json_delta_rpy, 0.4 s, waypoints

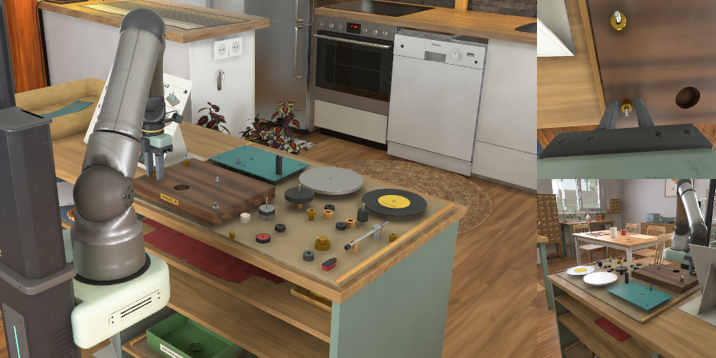R 456 350 61, 0 0 -100, 1 -100 0, 30. Base. Camera -681 -1052 784, 70 60 -38, 66 -75 1

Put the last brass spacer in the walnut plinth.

{"arm": {"position": {"x": 1.7, "y": -9.1, "z": 34.0}, "rotation": {"roll": -0.1, "pitch": 0.1, "yaw": -0.3}}, "base": {"forward": 0.0, "left": 0.6, "turn_left": 0.0}}
